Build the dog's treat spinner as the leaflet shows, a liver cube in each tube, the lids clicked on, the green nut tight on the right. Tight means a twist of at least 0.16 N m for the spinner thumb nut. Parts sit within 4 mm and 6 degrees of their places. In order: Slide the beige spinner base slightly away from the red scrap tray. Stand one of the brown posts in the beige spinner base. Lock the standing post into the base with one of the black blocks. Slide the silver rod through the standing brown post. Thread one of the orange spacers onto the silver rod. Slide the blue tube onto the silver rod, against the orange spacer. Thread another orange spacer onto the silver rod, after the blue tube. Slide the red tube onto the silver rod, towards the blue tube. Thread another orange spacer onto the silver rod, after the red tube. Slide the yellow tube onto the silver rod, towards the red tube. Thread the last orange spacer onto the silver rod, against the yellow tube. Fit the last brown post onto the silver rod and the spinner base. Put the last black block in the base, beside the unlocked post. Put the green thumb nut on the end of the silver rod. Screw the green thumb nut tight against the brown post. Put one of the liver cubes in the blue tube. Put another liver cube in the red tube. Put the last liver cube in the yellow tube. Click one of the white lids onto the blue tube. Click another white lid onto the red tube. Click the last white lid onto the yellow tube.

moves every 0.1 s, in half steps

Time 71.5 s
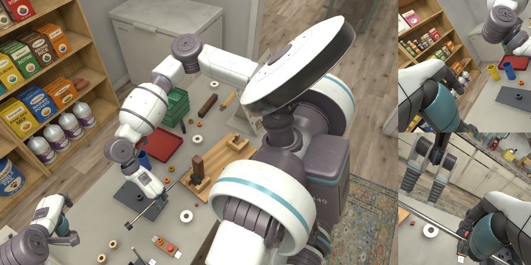C549 R449726365500600500572500431004t521545653i534569654m509570654e484640470 L393686331496598520532521408047t521489653i521396654m509446593e465688217

hold
R505498508498500501500
R511498517497502502500
R513498520
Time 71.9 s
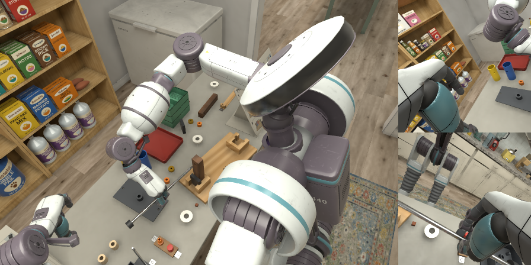C549 R451726367499600498572500430004t521545653i534569654m509570654e485640472 L393686331496598520532521408047t521489653i521396654m509446593e465689217

R512498516497502502500
R507498507
hold
R498500501
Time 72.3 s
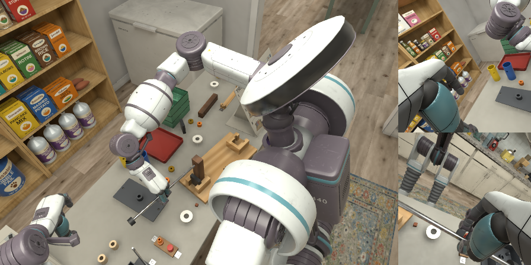C549 R452726368498600497571499430004t521545653i534569654m509570654e487641475 L393686331496598520532521408047t521489653i521396654m509446593e465688217

hold
hold
hold
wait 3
R502498503
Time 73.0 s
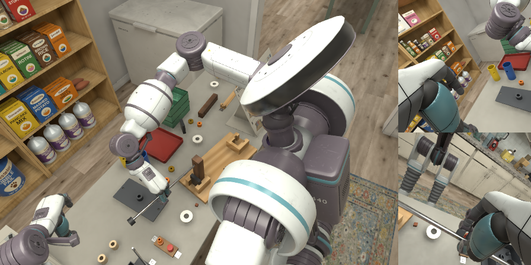C549 R452726368498600497571499430004t521545653i534569654m509570654e488641475 L393686331496598520532521408047t521489653i521396654m509446593e465688217

R506498506
R508500509
R508500509e505490508
R508500509e505490508
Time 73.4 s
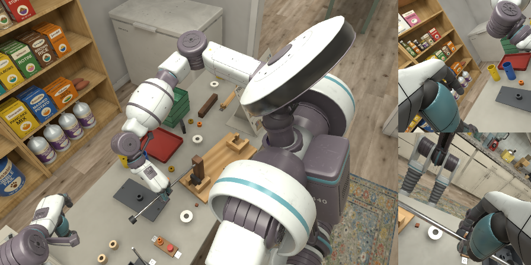C549 R453726370498600497571499430004t521545653i534569654m509570654e489640477 L393686331496598520532521408047t521489653i521396654m509446593e465689217

R510498508
R510498508
R508500509
R509500511
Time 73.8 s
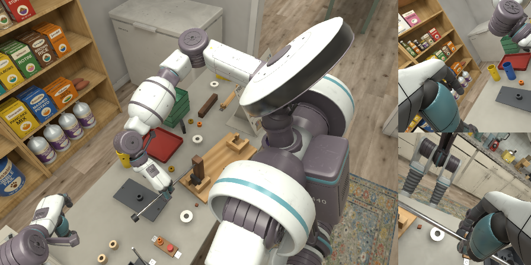C549 R455726371498600497571499430004t521545653i534569654m509570654e490640479 L393686331496598520532521408047t521489653i521396654m509446593e465689217

R509500511
R508500509
R507500507
R507500507
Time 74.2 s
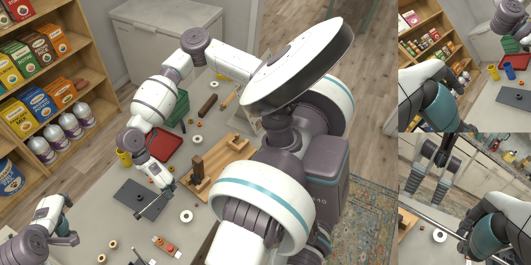C549 R457726373498600497571499430004t521545653i534569654m509570654e492640481 L393686331496598520532521408047t521489653i521396654m509446593e465689217

R506498506
hold
hold
R500500500
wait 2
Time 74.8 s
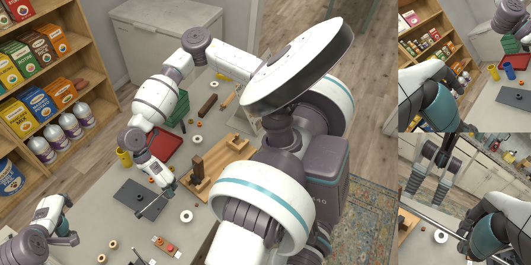C549 R458726374498600497571499430004t521545653i534569654m509570654e492640482 L393686331496598520532521408047t521489653i521396654m509446593e465689217

R507500507
R515500516e513492513
R521500522
R523500525
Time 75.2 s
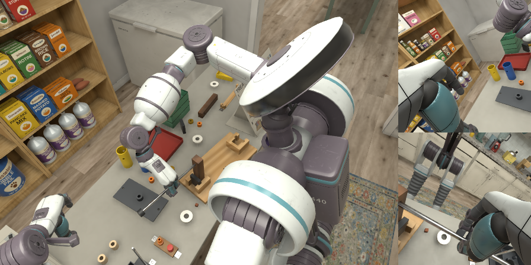C549 R460726377498600497571499430004t521545653i534569654m509570654e495639484 L393686331496598520532521408047t521489653i521396654m509446593e465689217

R532500532
R539500539e539492535
R544500546e544488538
R545500547e546490539
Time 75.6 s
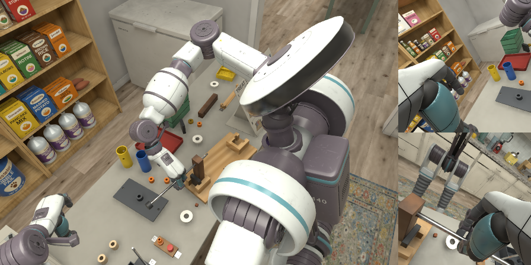C549 R466726383498600497571500430004t521545653i534569654m509570654e502637491 L393686331496598521532521408047t521489653i521396654m509446593e465689217

R547504548e549498540
R544498546
R541500542
R534502535502500499500
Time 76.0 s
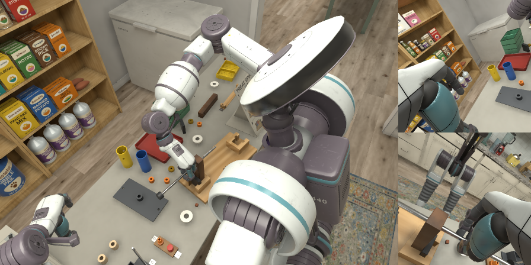C549 R476726394498600497571499430004t521545653i534569654m509570654e513637499 L393686331496598520532521408047t521489653i521396654m509446593e465689217

R520500520t501517494i497491497m499490495
R507500507
hold
hold
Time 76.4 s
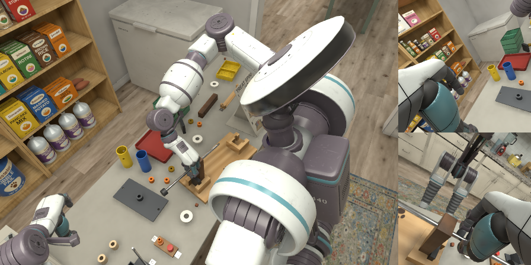C549 R479726397498600498571500430004t521544653i533569655m508569654e516637501 L393686331496598520532521408047t521489653i521396654m509446593e465689217

hold
hold
Li500498500m500500501
Lt500506501i503492501m499499514
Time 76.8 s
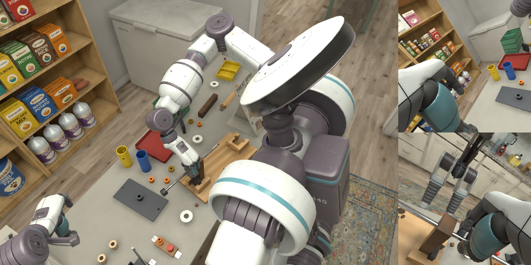C549 R479726397498600498571500430004t520544653i533569655m508569654e516637501 L393686331496598520532521408047t521489653i521396654m509446593e465689217

Lt500515501i506485501m498488538
Lt500520500i507479500m499453556
Lt500519497i507486499m501428545
Lt500511498i507491499m502437523
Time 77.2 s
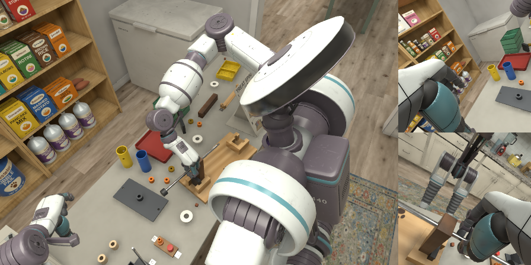C549 R479727396498600498571500430004t520544653i533569655m508569654e516637501 L393686331496598520532521408097t521508653i529375655m507406651e465688217

Li505495499m502469503
Lm501488499
hold
Rt501509498i500496499m500495498 L497506507498498508500t500497501i500506501m500503500
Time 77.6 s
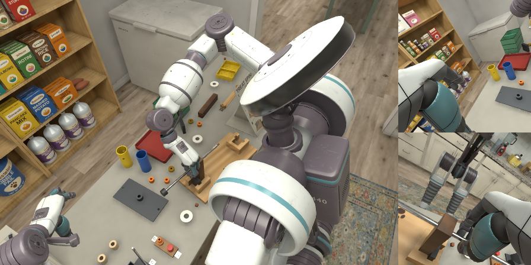C549 R479726397498600498571500430004t520544653i533569655m508569654e516637501 L393686331496598520532521408119t521513652i534370654m509371654e465688217

R500498500t499500500i500499500m500499500 L491518523493496523500t500494501i500509501m500509500
Rt500499500i500501500m500501500 L485532536489496538500t500491501i500511500m500512500
L483538544487498551500t500490500i500510499m500512500
Rt500500499i500501499m500501499 L484540546489504557500t500490500i500510500m500511500
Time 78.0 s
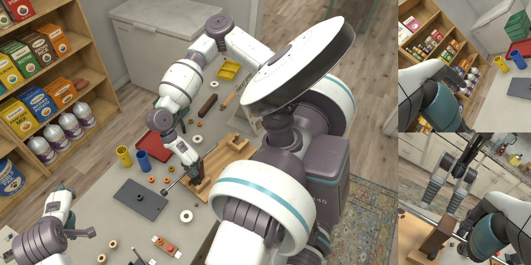C549 R479726397498600498571500430008t520542653i533570655m509571654e516637501 L389691337473595514529522407101t521504653i534383654m509383654e465689217

Ri500501500m500501500 L488538544490510559500t500489500i500510500m500511500
Rt500496500i499506500m500505500 L492534539489514557500t500489500i500511500m500511500
Rt501491500i500511500m500509500 L497532535489518557500t500488500i500511500m500511500
R500492500t501489500i500512500m500511500e499488498 L500530533490524554500t500489500i500505500m500505500
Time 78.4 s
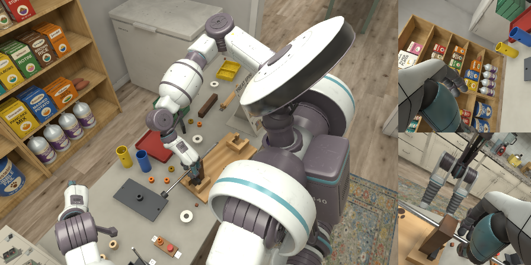C549 R479726396498600498571500430016t520539653i532575655m509576654e516637501 L385698345439579511512522403074t521491653i534396654m509397654e468694217

R501478502i501510500m500510500e503480501 L503528531489528553500t500496500i500505500m500504500
R501458502e509474503 L506526527487528551500t500497500
R502442503500502500500e515470505 L512526526489530550500t501500500i500502500
R504432521503510501500e536460515 L515526524491534549500t501493500i500503500m500504500
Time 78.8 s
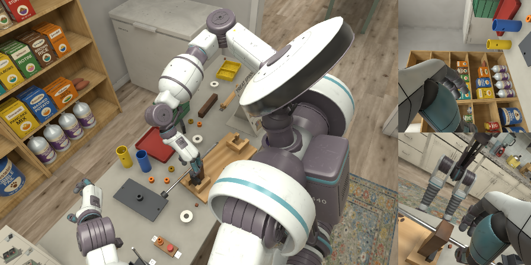C549 R479719397498600498571500430034t521531653i533585655m509585654e518632502 L386702352418554520485513402064t521485653i533401654m509400654e474698216

R510432548506526501500e571454533 L518528521490536547500t500498500i500500501m500501500
R514440574506540501500e607456548 L524526523491536546500t500495500i500502500m500502500
R518454591507550500500e625462550 L530528524495538544500t500502500i500499500m500498500
R517468594507552500500e626474545 L531526523494538539500m500499500
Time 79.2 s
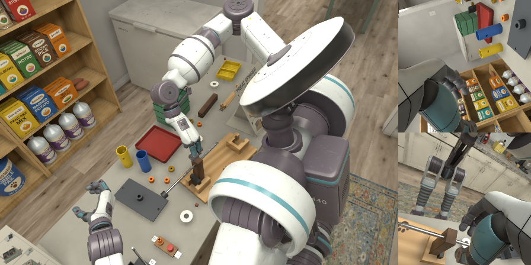C549 R482706410497600503551504414034t521531653i533585655m509585654e537623510 L390707357412527540458498409058t522481653i533402655m509402654e475686210

R515478586506548501500e618486536 L528524518496536534500
R513484575504542500500e607492529 L526522514498534530500
R512484571504540500500e598494520 L525520513499534524500e450406508
R512488566503540501500e595500518 L529522515500534522500e455432515
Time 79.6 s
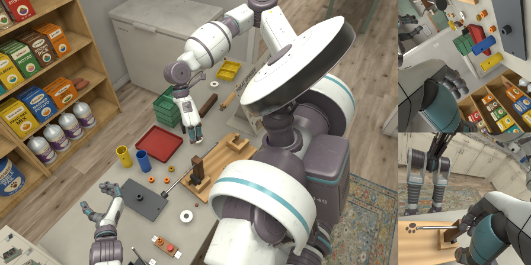C549 R485702427498600507521507403034t521531653i533585655m509585654e560621516 L396710361421509561439485423062t522483653i533401655m509401654e465662209

R513486568504540502500e597502514 L530520514500534522500e461456518
R516484577502546503500e609508511 L535520513499540524500
R520484587499552503500e627518509 L541524512497546525500
R522484593498556504500e631522501 L543526511497552525500
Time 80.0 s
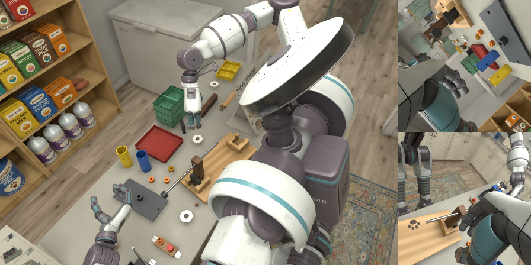C549 R488699442499600508488508401034t521531653i533585655m509585654e583623519 L405715365441498581423473443062t522483653i533401655m509401654e457654213

R523482595498556504500e631528497 L543526508496554524500
R523482595498556504500e627534490 L544526505494554520500
R524484594496556505500e622542483 L545526500495554518500
R526482593495556508500e620546475 L546522497495556518500
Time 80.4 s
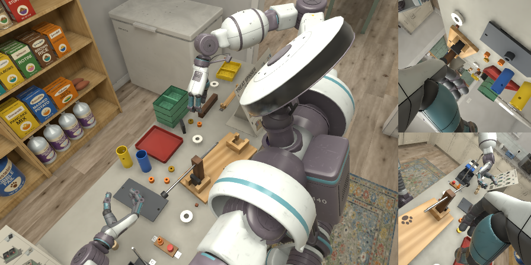C549 R492696462499600506450504413034t521531653i533585655m509585654e609630517 L416720366476494597412459476062t522483653i533401655m509401654e445646222

R529484593494554509500e615552472 L544524495495558515500
R529484593492554510500e609554466 L544522495494558513500
R530484595489556509500 L544522495495558510500
R532482594490556511500 L546520494497558509500
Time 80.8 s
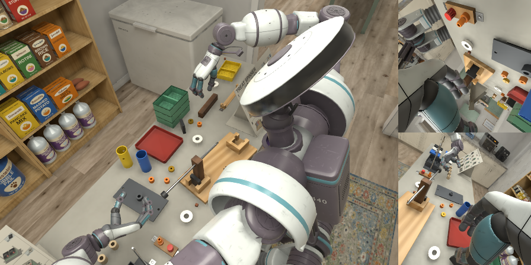C549 R498692480494600500420496440034t521531653i533585655m509585654e631641510 L428725365517496598414451513062t522483653i533401655m509401654e432637236

R534482594490554511500 L548522493497558507500
R536482593490552514500 L550520496496558505500
R537482591490552514500 L549518499497558502500
R532486577491544513500e560550457 L546516501497550499500
